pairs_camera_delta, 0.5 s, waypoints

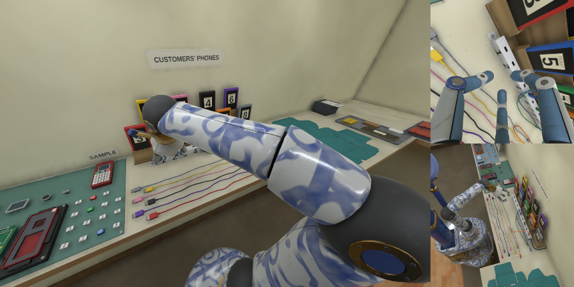R -164 29 509, -24 34 91, 59 -69 42, 35, tips 0 -25 146, 22 13 147, -22 13 147. Base. Head -26 35. Camera 416, 0 -82 -57

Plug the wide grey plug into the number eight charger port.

position x=-70 y=+45 z=-39 rotation rx=-23.1 ry=+18.7 rz=+18.0 thumb thumb_x=+0 thumb_y=+0 thumb_z=+0 index index_x=+0 index_y=+0 index_z=+0 middle middle_x=+1 middle_y=+0 middle_z=-1 | base forward=+1 left=-1 turn_left=+0.0
